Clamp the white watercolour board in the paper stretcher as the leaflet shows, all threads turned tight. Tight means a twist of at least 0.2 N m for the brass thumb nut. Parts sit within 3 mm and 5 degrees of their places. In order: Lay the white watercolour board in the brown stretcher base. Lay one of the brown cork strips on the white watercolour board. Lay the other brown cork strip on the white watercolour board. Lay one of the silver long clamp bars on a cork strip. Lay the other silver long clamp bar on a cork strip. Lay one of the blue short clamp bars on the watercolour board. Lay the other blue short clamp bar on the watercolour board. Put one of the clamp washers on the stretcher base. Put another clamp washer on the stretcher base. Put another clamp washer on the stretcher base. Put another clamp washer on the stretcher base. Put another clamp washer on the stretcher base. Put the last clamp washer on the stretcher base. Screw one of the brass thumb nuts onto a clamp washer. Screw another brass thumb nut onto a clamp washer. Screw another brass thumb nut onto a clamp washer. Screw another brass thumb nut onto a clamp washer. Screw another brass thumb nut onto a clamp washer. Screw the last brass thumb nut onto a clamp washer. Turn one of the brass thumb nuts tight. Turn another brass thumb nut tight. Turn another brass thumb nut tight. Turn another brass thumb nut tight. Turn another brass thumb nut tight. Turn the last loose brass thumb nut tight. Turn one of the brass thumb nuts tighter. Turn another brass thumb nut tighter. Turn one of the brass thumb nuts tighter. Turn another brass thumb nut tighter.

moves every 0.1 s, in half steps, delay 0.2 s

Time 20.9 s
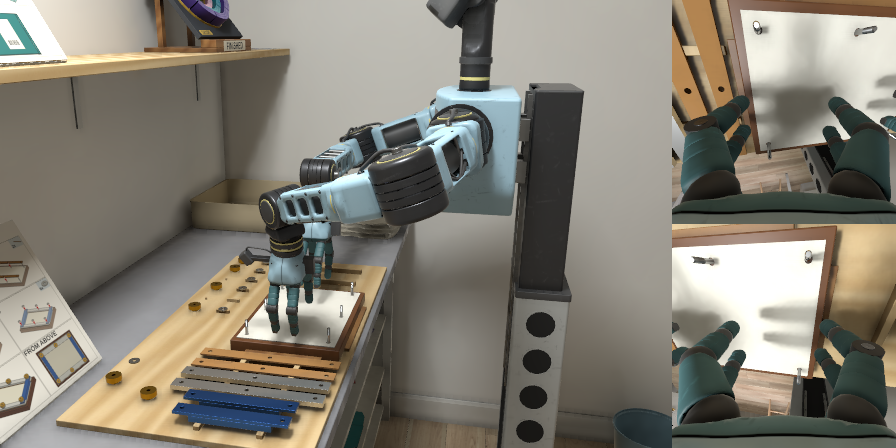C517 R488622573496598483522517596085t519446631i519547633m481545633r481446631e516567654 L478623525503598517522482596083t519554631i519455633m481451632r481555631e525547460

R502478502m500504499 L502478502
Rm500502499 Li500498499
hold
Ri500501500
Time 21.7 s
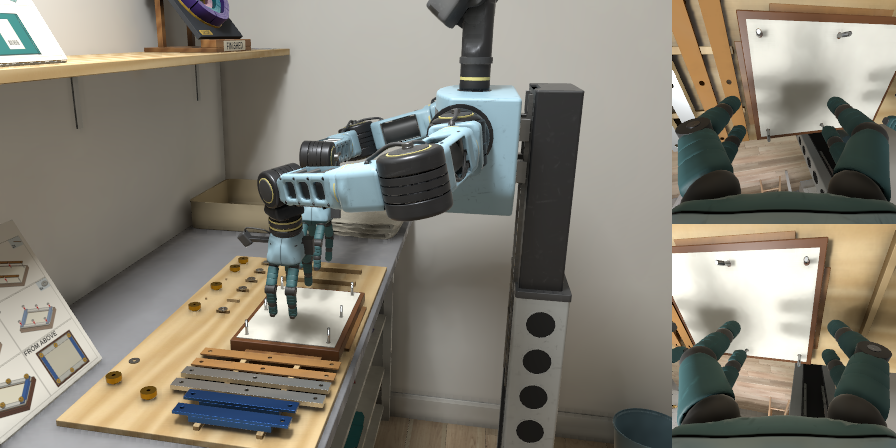C517 R488615573497599483521517596087t519448631i519552631m481552631r481448631e515564655 L478615525504598517522483596087t519551631i519448631m481448631r481552631e526546460

Rt500506500i500489500m500489500r500511500 Lt500490499i500516499m500517499r500484499
Rt500504500i500496500m500496500r500504500 Lt500497500i500504500m500505500r500495500
Lt500487499i500519498m500518498r500482498
Rt500506499i500492499m500491499r500509499 Lt500501500i500497500m500496500r500503500
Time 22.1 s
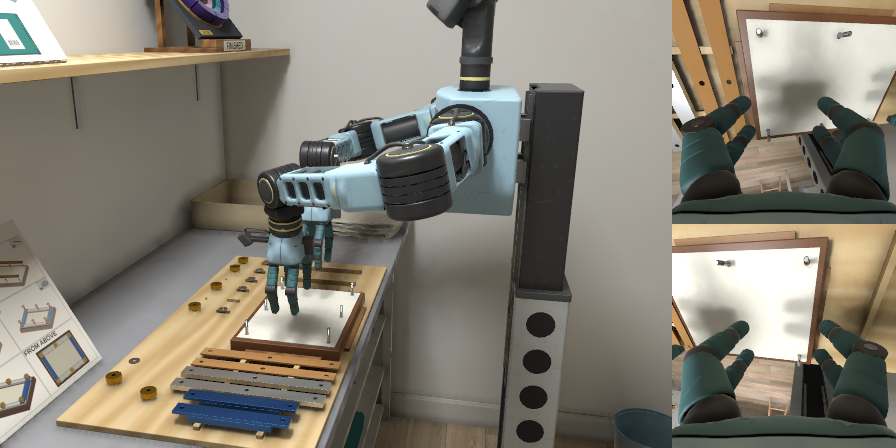C517 R488615573497599483521517596068t519458631i519542632m481541631r481459631e515564655 L478615525504598517522483596062t519540631i519461631m481462631r481539631e526546460

Rt500501500i500499500m500501500r500499500
Rt500499500m500502500r500498500
Ri500503500m500504500r500496500
Lt500501500
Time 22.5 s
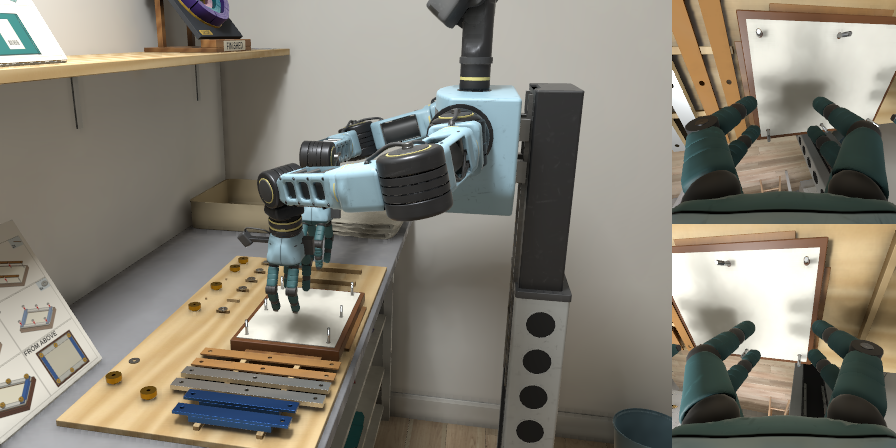C517 R488615573497599483521517596059t519462631i519537631m481537631r481463631e515564655 L478615525504598517522483596059t519538631i519463631m481463631r481537631e526546460

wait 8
R504500504 L502498504
hold
hold
hold
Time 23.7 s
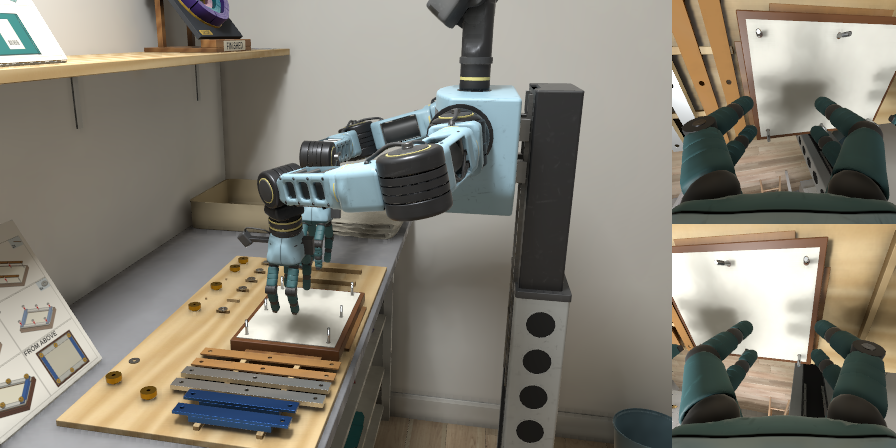C517 R488615573497599483521517596063t519460631i519540631m481540631r481460631e515564655 L478615525504598517522482596063t519540631i519460631m481460631r481540631e526546460

hold
R502498502 B500502500
B500510500
B500522501
B499535501
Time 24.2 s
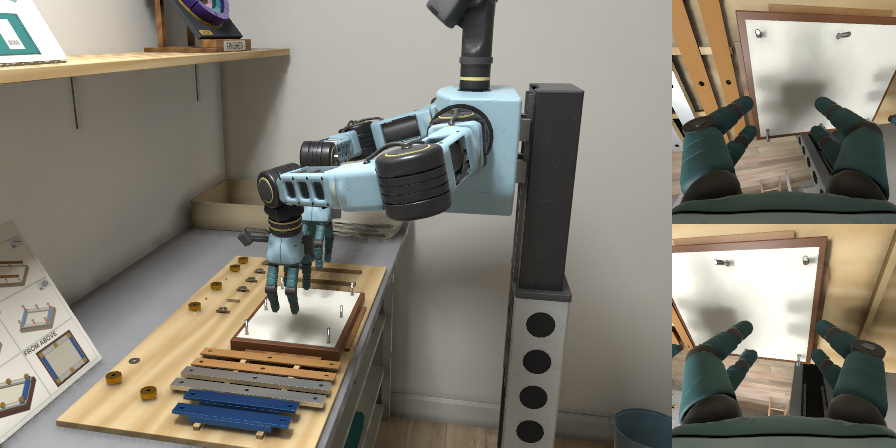C517 R488615573497598483521517596063t519460631i519540631m481540631r481460631e515564655 L478615525504598517522483596063t519540631i519460631m481460631r481540631e526546460

B499545501
B499552501
B499555502
B499556501
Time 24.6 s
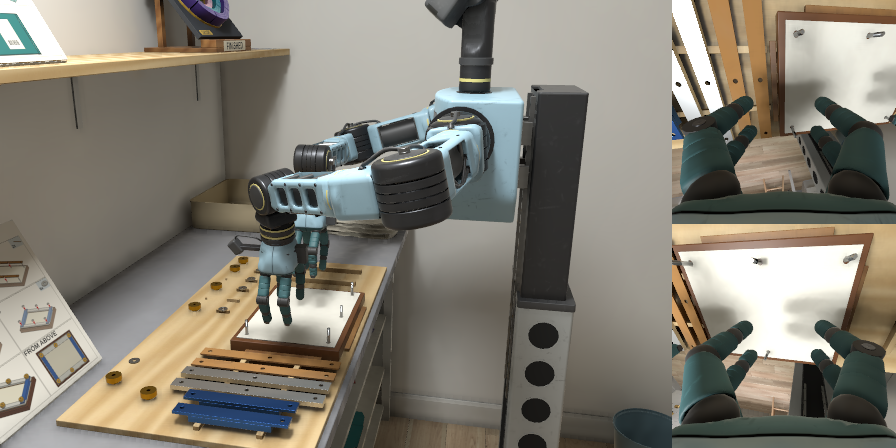C517 R485615558497598483521517596063t519460631i519540631m481540631r481460631e512564642 L475615510504598517522483596063t519540631i519460631m481460631r481540631e524546447

B499554501
L504498506500500500500 B499548501
L504498504 B499540501
B500530501
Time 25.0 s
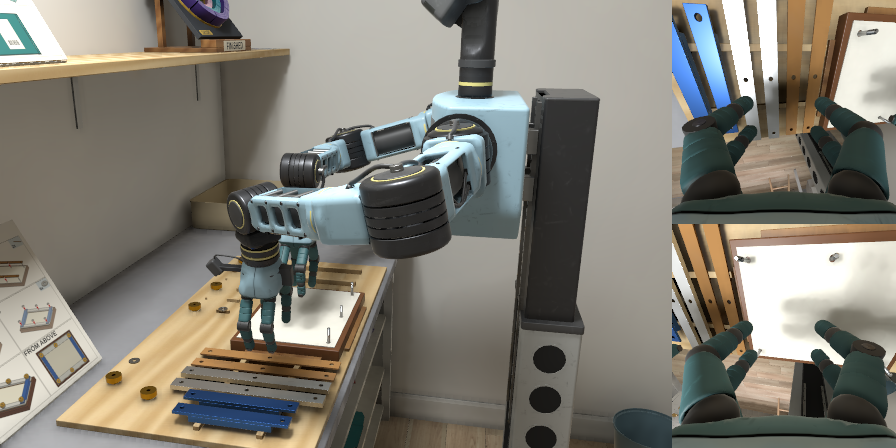C517 R480615534497599483521517596063t519460631i519540631m481540631r481460631e507564619 L470615486504598517522482596063t519540631i519460631m481460631r481540631e519546424

B500518501
hold
hold
hold
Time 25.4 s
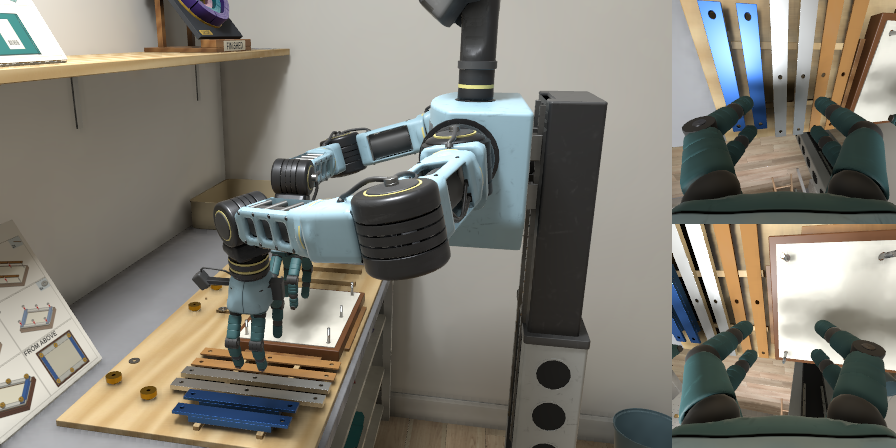C517 R478615523497599483521517596063t519460631i519540631m481540631r481460631e504564606 L468615475504598518521482596063t519540631i519460631m481460631r481540631e517546411

hold
hold
hold
hold
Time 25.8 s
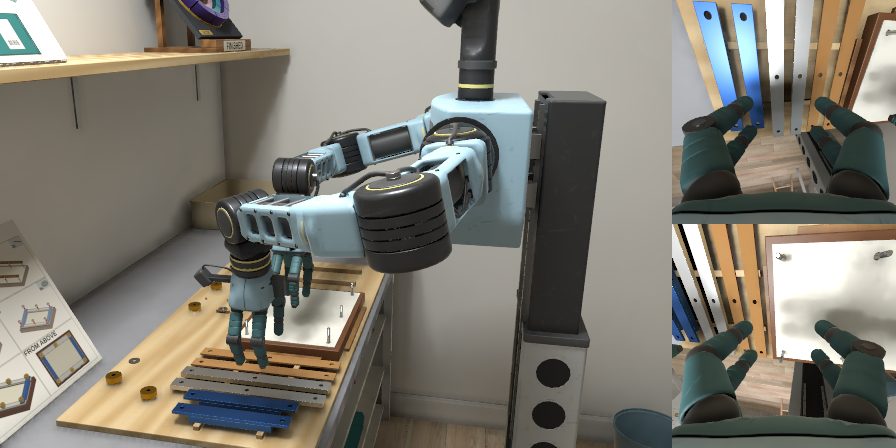C517 R478615524497598483521517596063t519460631i519540631m481540631r481460631e504564606 L469615477504598517522482596063t519540631i519460631m481460631r481540631e517546411

hold
R503498518500500500500 L501498518496500502500t500496500i500504500m500504500r500496500
R505498536502500500500 L497498536492500502500t500488500i500512500m500512500r500488500
R505498568504500500500 L491498568486500503500t500488500i500512500m500512500r500488500
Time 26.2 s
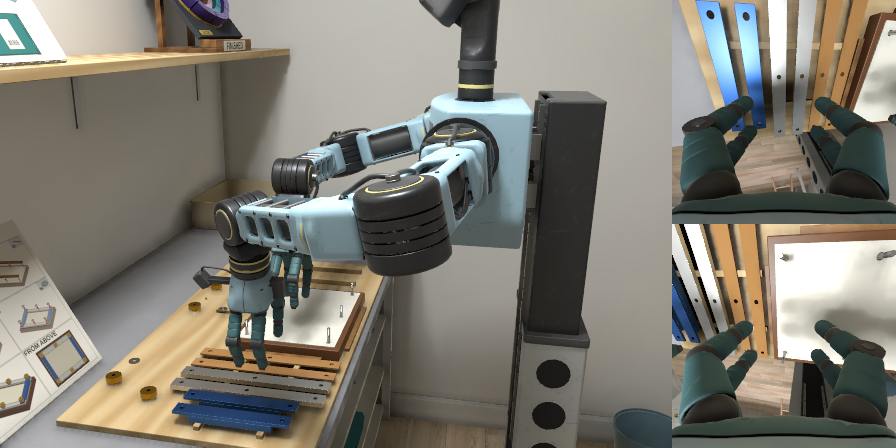C517 R478615524497599483521517596063t519460631i519540631m481540631r481460631e504564606 L469615476504598517521482596063t519540631i519460631m481460631r481540631e517546411

R508500596504500498500 L486500594482498503500t500488500i500512500m500512500r500488500
R509500622506500498500 L486510604478498505500t500488500i500512500m500512500r500488500
R511500639506500498500 L488524598478498505500t500488500i500512500m500512500r500488500
R512498647508500498500 L493544570484500505500t500498499i500504499m500504499r500496499
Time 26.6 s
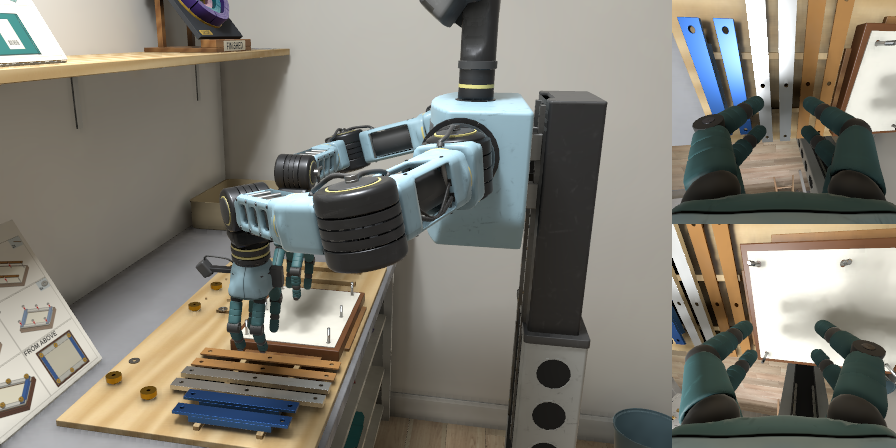C517 R478615536497599485521515597063t519460631i519540631m481540631r481460631e507563614 L466615488502600509521491597036t519526631i519473631m481473631r481527631e506547416

R514498649508500498500 L496556544t500490497i500516495m500515495r500485495
R514498647510500496500 L499562518t500497499i500504499m500504499r500496499
R512498647510500496500 L502562506t500489497i500515495m500515495r500485495e489518516
R510498649510500496500 L502546500t500502502i500497502m500498502r500502502
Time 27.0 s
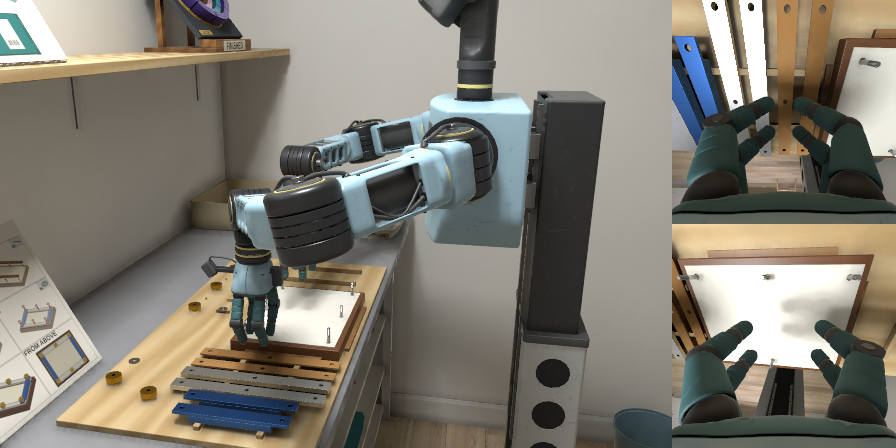C517 R480615562497599489521512597063t519460631i519540631m481540631r481460631e517561633 L465623499500600499521501598013t519515630i519486629m481485629r481515629e492551429

R510498651508500498500 L502528500t500497499i500507498m500506498r500494498
R512498651508500498500 Lt500505502i500493503m500494503r500506503
R512498649510500498500 Li500495502
R513498637510500498500
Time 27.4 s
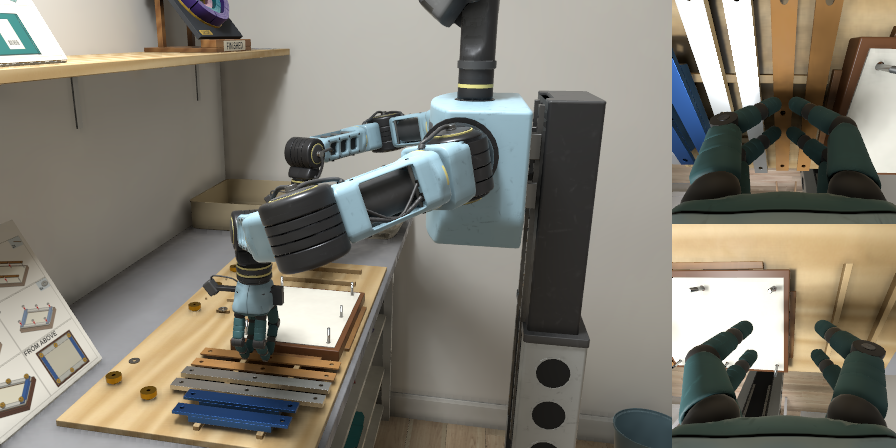C517 R482614588499600493521507598063t519460631i519540631m481540631r481460631e532557647 L465631500500600500521500598005t519512629i519491629m481490628r481510628e490554431

R509500622508500498500
R508500594506500498500
R505500566
R505498534
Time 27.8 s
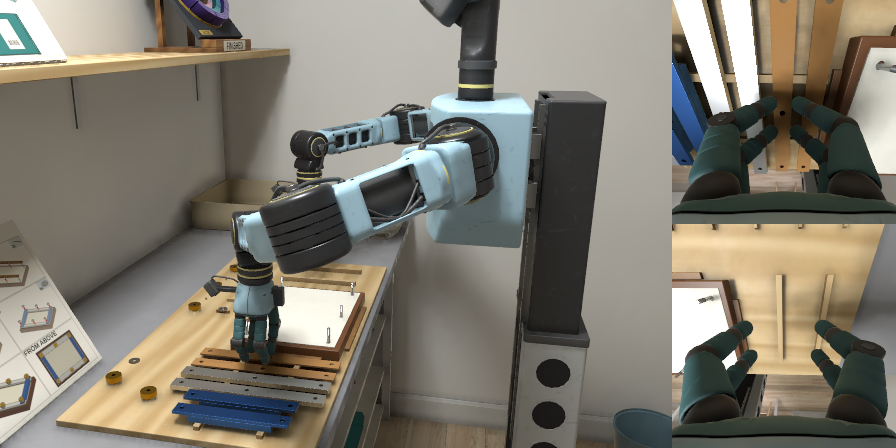C517 R483614611499600498521502598063t519460631i519540631m481540631r481460631e546554654 L465631500500600500521500598014t519516631i519485631m481485631r481515631e491554431

hold
R502498502502500500500
hold
hold
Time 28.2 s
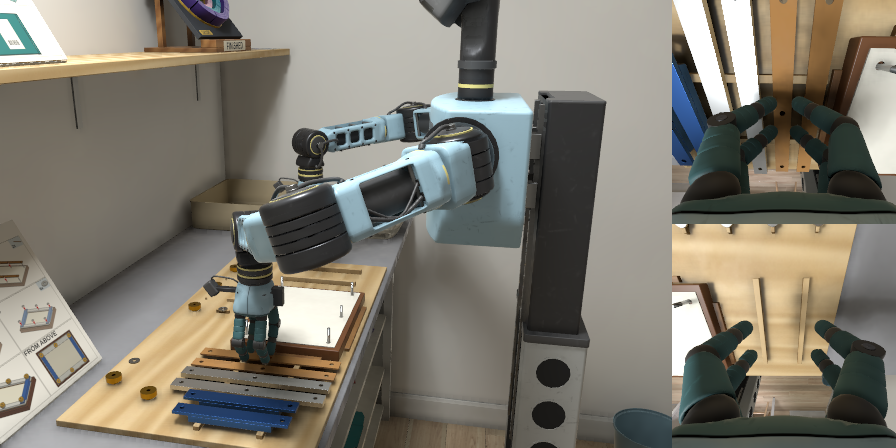C517 R484614618500600499521501598063t519460631i519540631m481540631r481460631e551552656 L465631500500600500521500598014t519516631i519485631m481485631r481515631e490554431

hold
R502500498
R502500496 L502500498
L500500496
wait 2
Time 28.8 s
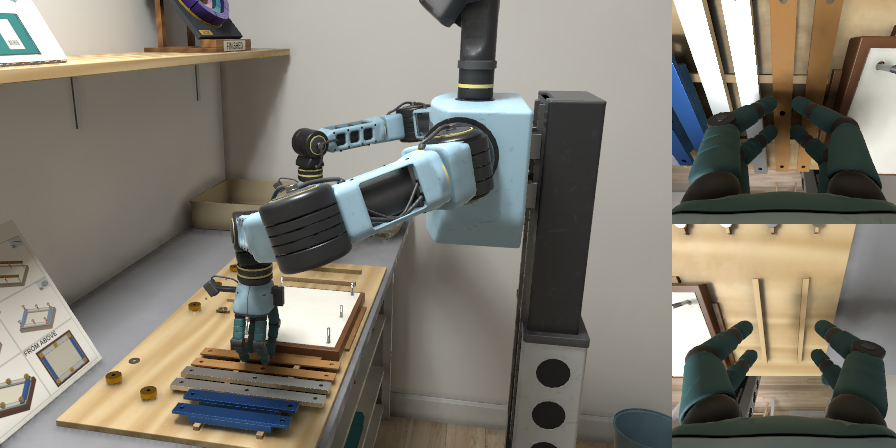C517 R484614618500600500521500598063t519460631i519540631m481540631r481460631e550553656 L465631500500600500521500598014t519516631i519485631m481485631r481515631e490554431

hold
L500506498
L496514498
L496522498
L498522498
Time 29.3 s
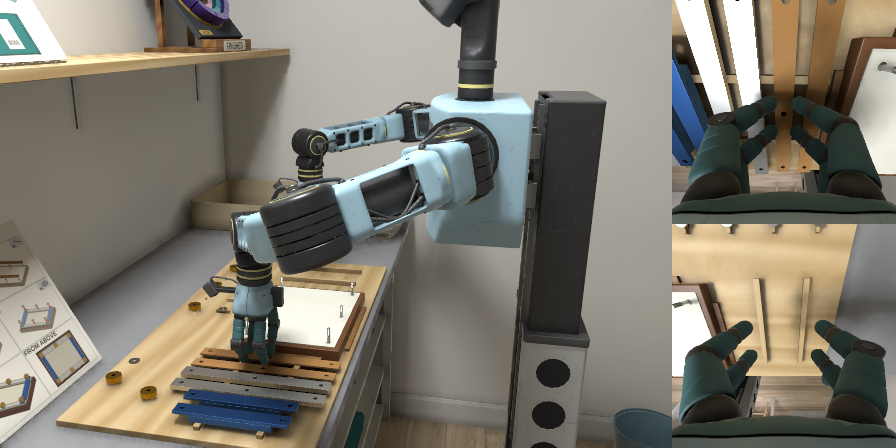C517 R484614618500600500521500598063t519460631i519540631m481540631r481460631e550553656 L464631499500600500521500598014t519516631i519485631m481485631r481515631e491554431

L502518498502500500500
L502512500t500496500i500504500m500504500r500496500
hold
L502504500500500500500t500496500i500504500m500504500r500496500
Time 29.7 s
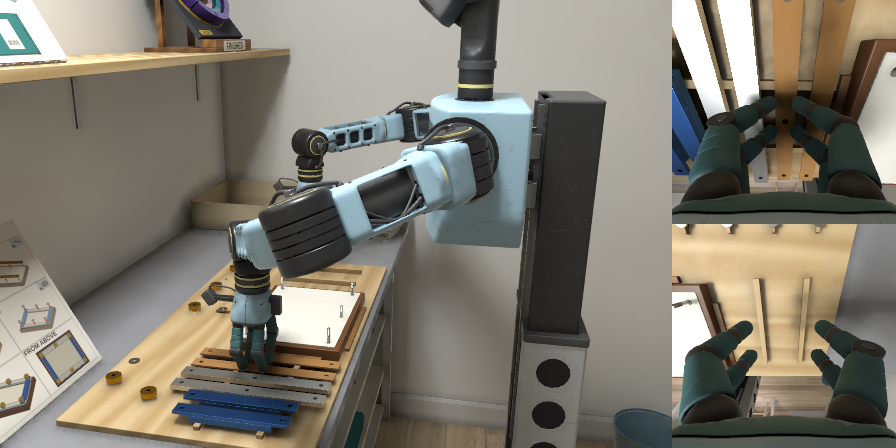C517 R484614618500600500521500598063t519460631i519540631m481540631r481460631e550553656 L464635499500600500521500598014t519516631i519485631m481485631r481515631e490555432

Lt500496500i500504500m500504500r500496500
Lt500496500i500504500m500504500r500496500
Lt500499500i500501500m500501500r500499500
R500498498 Lt500497499i500505498m500505498r500495498
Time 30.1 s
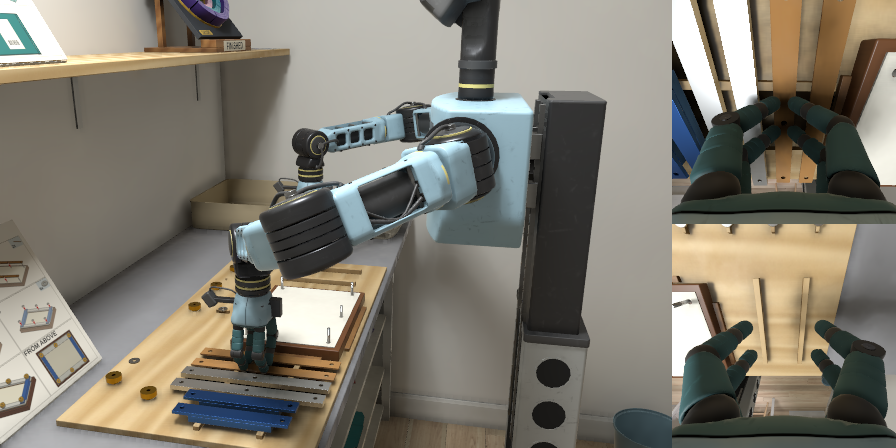C517 R484614618500600500521500598063t519460631i519540631m481540631r481460631e550553656 L464635499500600500521500598006t519511631i519489631m481489631r481511631e490556432

Lt500494496i500510495m500510495r500490495
L502502498t500492496i500513494m500513494r500487494
L502494498
L502484498
L502466498
L502448500500502500500
L504426512500506500500
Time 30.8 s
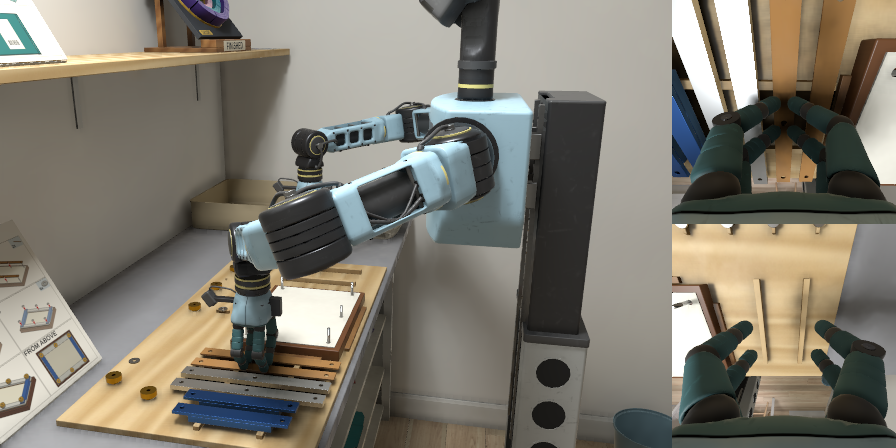C517 R484614618500600500521500598063t519460631i519540631m481540631r481460631e550553656 L464635499500600500521500598006t519511631i519489631m481489631r481511631e490555431

L503412532500518500500
L505426568500552500500
L508452602500588500500e443484582
L511480631500612498500
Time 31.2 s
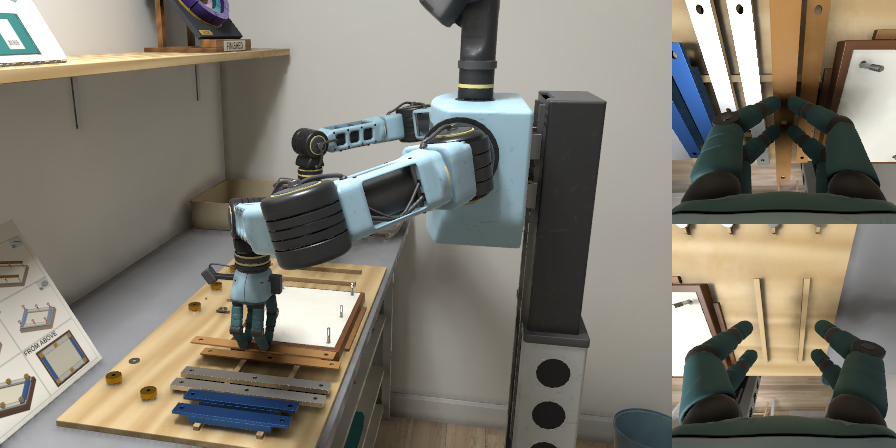C517 R484614617500600500521500598063t519460631i519540631m481540631r481460631e550553656 L464623501500600500525500597006t519511631i519489631m481489631r481511631e490552431

L512492645500620500500
L514498649500622500500
L514498649502622500500
L515500641502616500500
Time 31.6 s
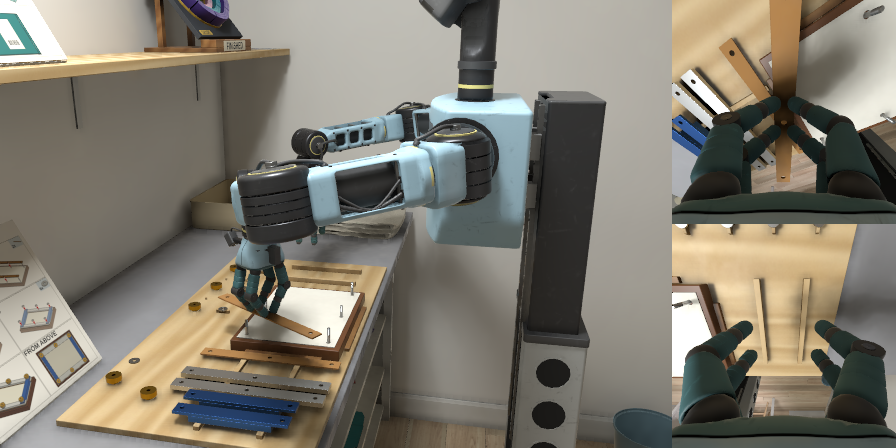C517 R484614618500600500521500598063t519460631i519540631m481540631r481460631e550553656 L465617522501600500575500566006t519511631i519489631m481489631r481511631e480550448

L513502627502604500500
L508514592502578502500
L506526560502550502500
L503528526504524500500
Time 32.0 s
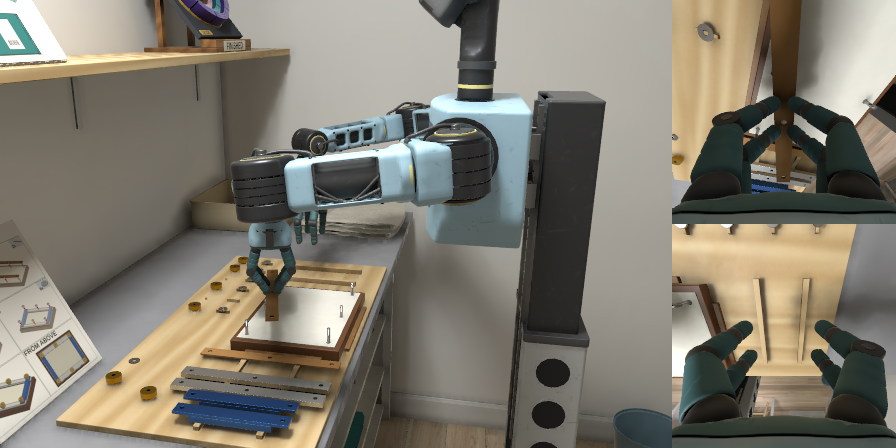C517 R484614618500600500521500598063t519460631i519540631m481540631r481460631e550553656 L467617547501600499600499502006t519511631i519489631m481489631r481511631e475551472

L502520508
L500510498502502500500
hold
L502500498
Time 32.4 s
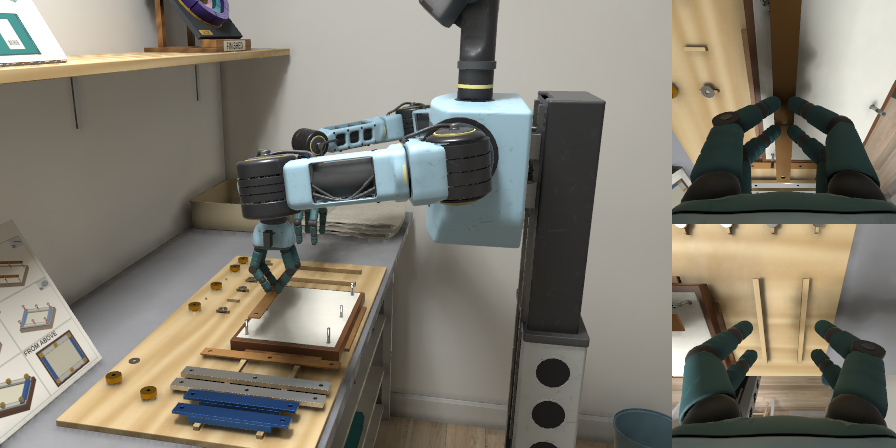C517 R484614618500600500521500598063t519460631i519540631m481540631r481460631e550553656 L468621555501600500598499479006t519511631i519489631m481489631r481511631e475553480

hold
hold
hold
hold
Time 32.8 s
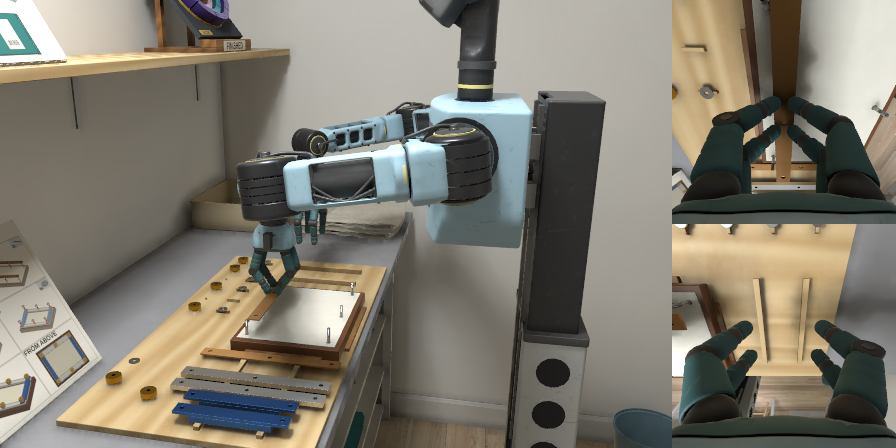C517 R484614618500600499521501598063t519460631i519540631m481540631r481460631e550553656 L468622555500600500598499479006t519511631i519489631m481489631r481511631e475553480

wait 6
L496498498500500504500
L490496502498500506500
L486496505498500508500
L484498505498502508500
L486498505498502508500
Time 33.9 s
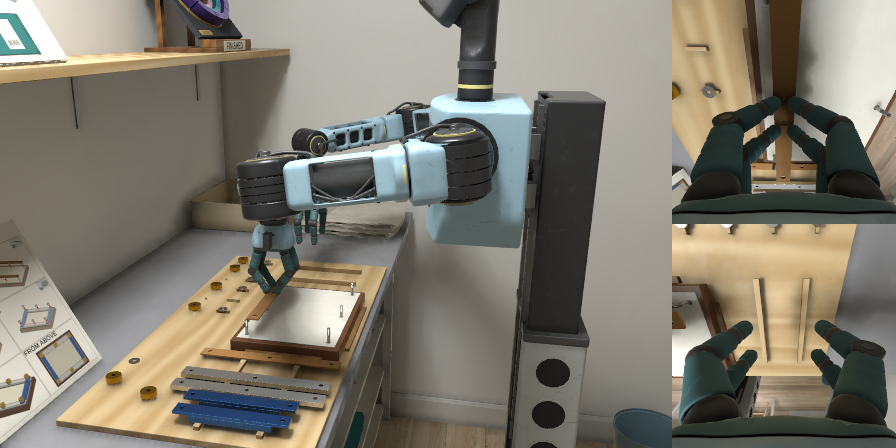C517 R484614618500600499521501598063t519460631i519540631m481540631r481460631e550553656 L467622555499600499598501479006t519511631i519489631m481489631r481511631e475553480

L488498504498500508500
L494500502498500508500
L498502500498500506500
L500506498498500504500
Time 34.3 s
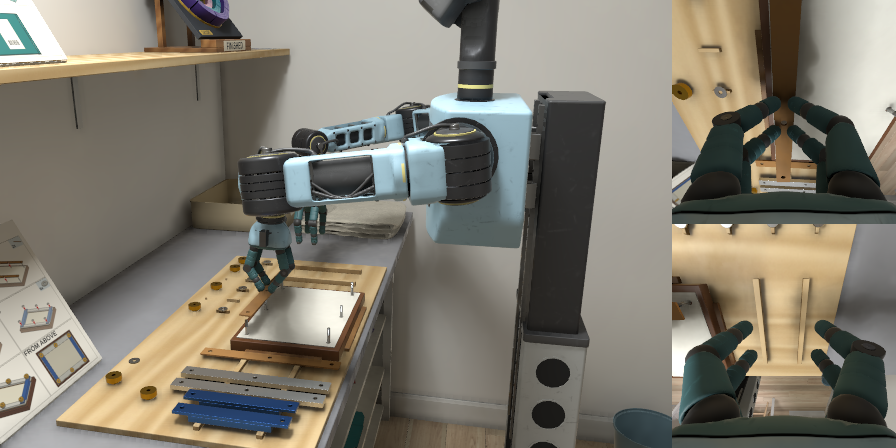C517 R484614618500600499521501598063t519460631i519540631m481540631r481460631e550553656 L464622556494600497598505478006t519511631i519489631m481489631r481511631e475552483

L502512498
L502518498500500502500
L502520498
L502522498
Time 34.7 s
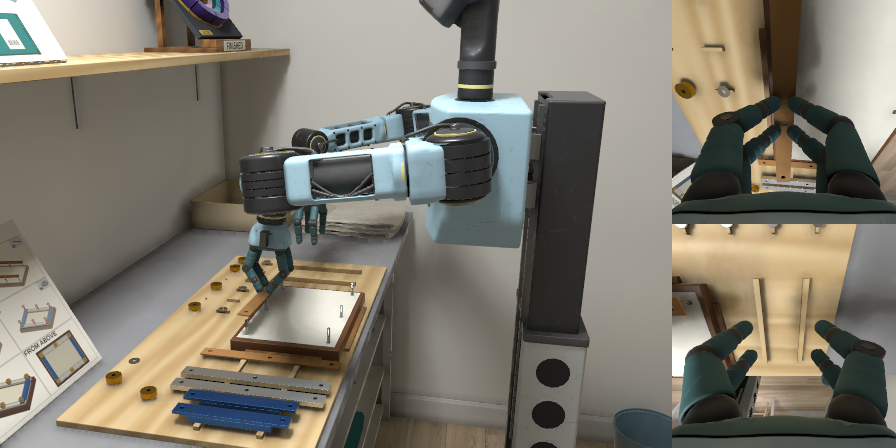C517 R484614618500600499521501598063t519460631i519540631m481540631r481460631e550553656 L464623556492600496597507478006t519511631i519489631m481489631r481511631e475552484

L502522498
L502522498
L502522498502500498500
L500520496504500490500
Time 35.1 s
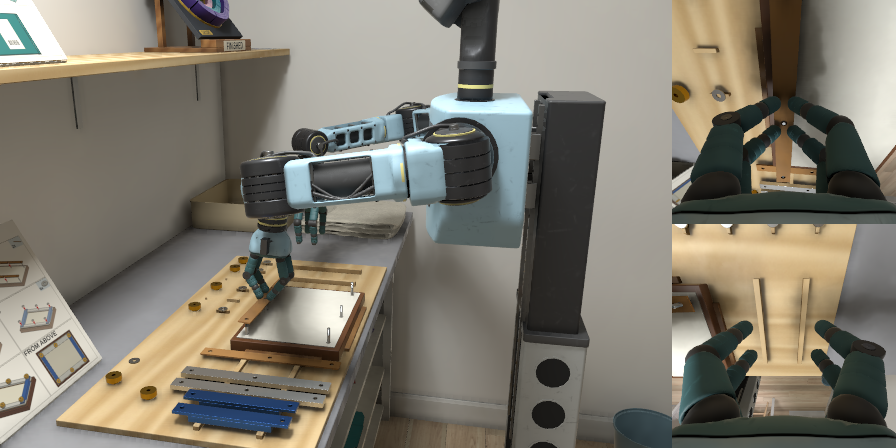C517 R484614618500600499521501598063t519460631i519540631m481540631r481460631e550553656 L464627557491600496597508478006t519511631i519489631m481489631r481511631e476554484

L498518496509500482500
L496512496507500484500
L498506496
hold
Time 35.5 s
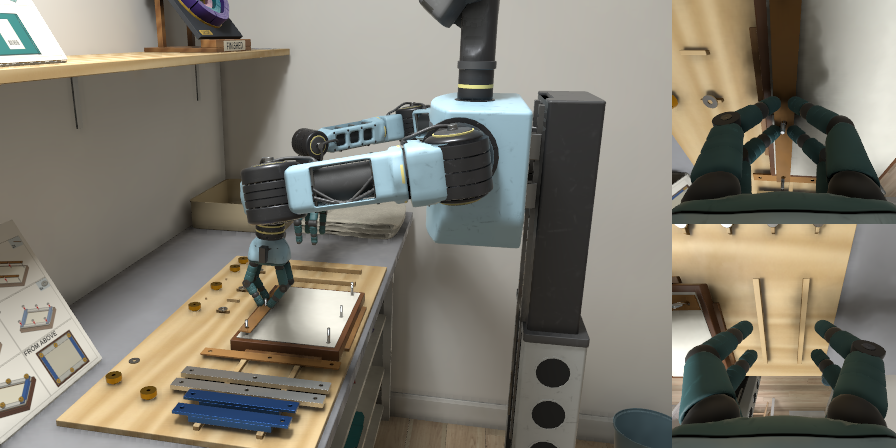C517 R484614618500600499521501598063t519460631i519540631m481540631r481460631e550553656 L464631557496600498598503478006t519511631i519489631m481489631r481511631e476557484

hold
hold
hold
hold
Lt500493497i500511495m500511495r500489495
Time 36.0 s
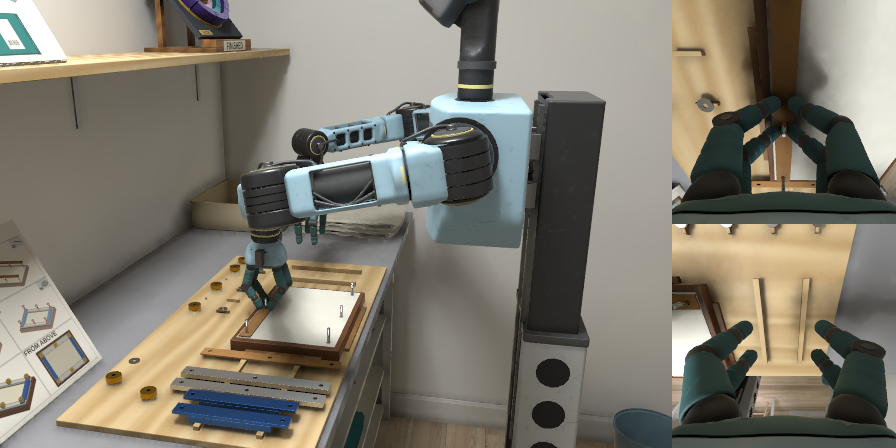C517 R484614618500600499521501598063t519460631i519540631m481540631r481460631e550553656 L463631556500600500598500479006t519511631i519489631m481489631r481511631e476558483

L502502498t500498499i500504498m500504498r500495498
Lt500504500i500497500m500497500r500503500
Lt500506500i500494500m500494500r500506500
Lt500506501i500493501m500493501r500507501
L500498498i500493501m500494501r500507501
L500482498i500495500m500497500r500503500
L500462494t500499500i500501500m500501500r500498500
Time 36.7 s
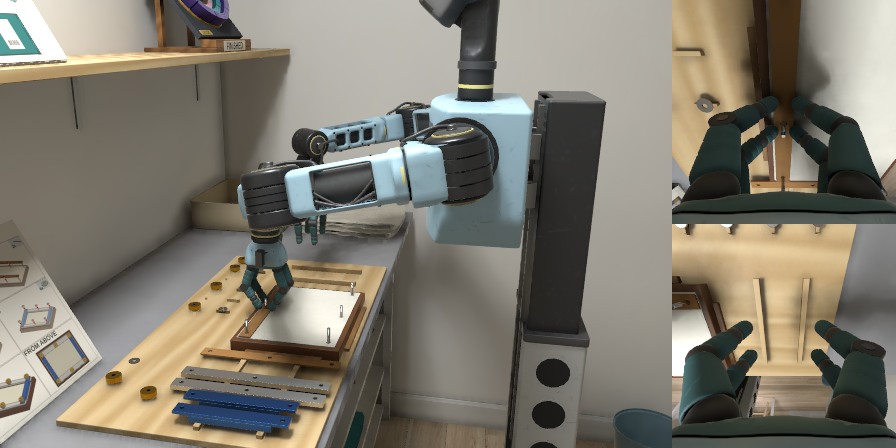C517 R484614618500600499521501598063t519460631i519540631m481540631r481460631e550553656 L463632556500600500598500479015t519516631i519485631m481485631r481515631e476558483

L503436484500492500500t500496499i500508498m500507498r500492498
L505420468500478500500t500498500i500503500m500502500r500498500
L506434436500444500500t500496499i500504499m500505499r500496499
L510458408500410500500t500501501i500498501m500499501r500502501
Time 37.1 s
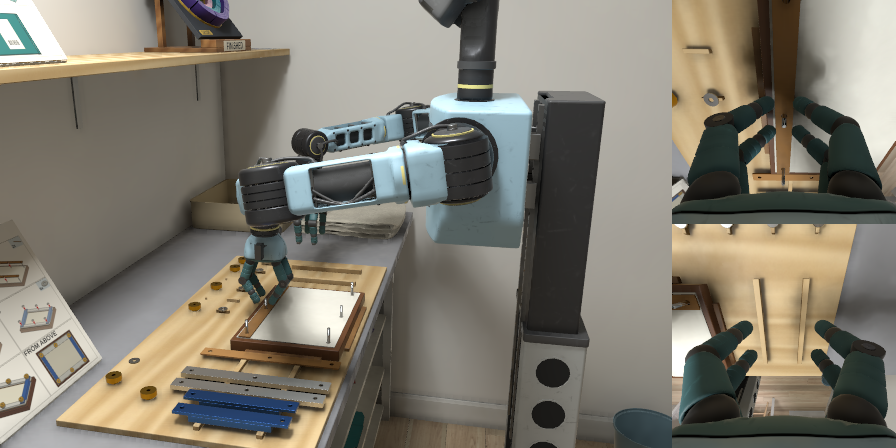C517 R484614618500600499521501598063t519460631i519540631m481540631r481460631e550553656 L463626556500600500598500480016t519516631i519484631m481484631r481516631e476555482

L509482382500384500500t500501500
L511494372500376500500
L511498368500374498500r500501500
L513502370500374498500m500499500e537494383
